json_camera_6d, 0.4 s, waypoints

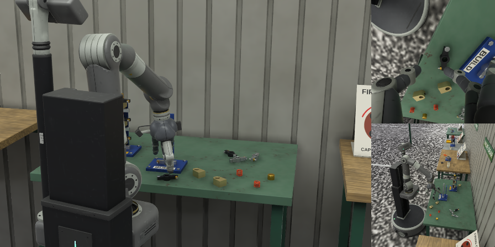R -63 146 1986, 12 94 31, -19 -28 94, 49, tips 0 -39 176, 30 120 161, 0 34 178, -30 124 157. Base. Camera 757, 1 -96 -27
{"arm": {"position": [-0.063, 0.146, 1.986], "rotation": [-0.975, 0.170, -0.143, -0.187, -0.284, 0.940], "gripper": 0.049, "thumb": [0.000, -0.039, 0.176], "index": [0.030, 0.120, 0.161], "middle": [0.000, 0.034, 0.178], "ring": [-0.030, 0.124, 0.157]}, "base": [0.000, 0.000, 0.000]}

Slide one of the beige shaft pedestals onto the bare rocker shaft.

{"arm": {"position": [-0.004, 0.140, 2.010], "rotation": [-0.905, -0.086, 0.417, 0.424, -0.242, 0.873], "gripper": 0.048, "thumb": [0.000, -0.037, 0.175], "index": [0.030, 0.125, 0.157], "middle": [0.000, 0.034, 0.178], "ring": [-0.030, 0.125, 0.157]}, "base": [0.000, 0.000, 0.001]}
